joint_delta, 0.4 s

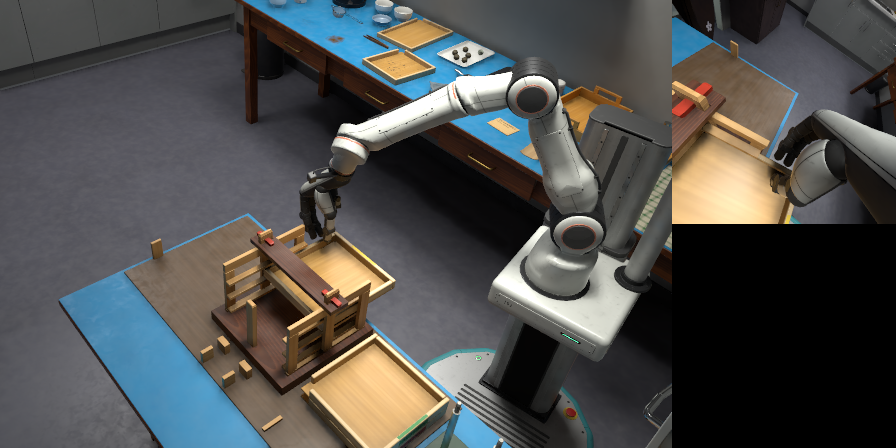R joints 65 25 102 -25 45 39, 316 -536 153, 15 31 -94, -23 -91 -34, 24, tips 22 44 176, 33 89 178, 9 89 178, -14 57 93, -30 55 85. Torso joints 580. Base. Camera 1330 203 1255, -63 -43 -65, -61 79 7

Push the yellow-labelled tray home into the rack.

R568443550575600496501t500500500i500500501m500500500r500500500l500500500 B500500500
